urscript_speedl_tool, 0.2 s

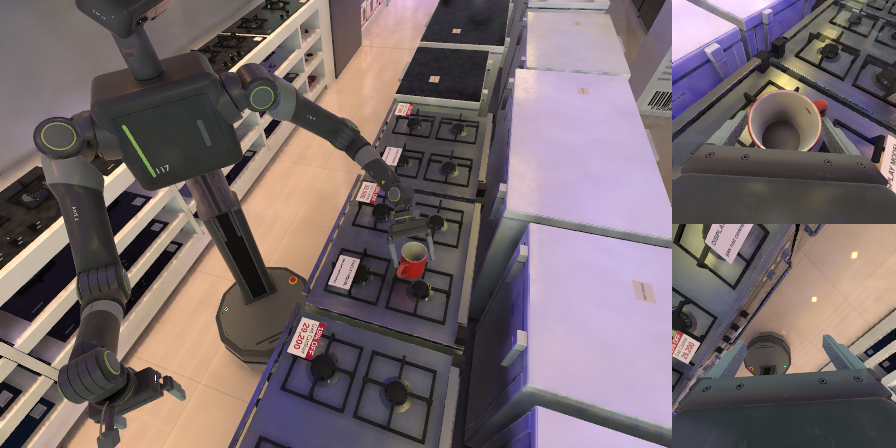R -445 755 187, 0 100 0, -91 0 -42, 110. L 167 891 623, 14 63 -76, -98 0 -19, 103. Camera 953, -6 75 66, 100 8 0

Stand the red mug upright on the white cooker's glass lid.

speedl(in_tool([0.000, 0.000, 0.000, 0.00, 0.00, 0.00]), a=5) # right
rq_move(0) # right
speedl(in_tool([0.000, 0.000, 0.000, 0.00, 0.00, 0.00]), a=5) # left
rq_move(0) # left
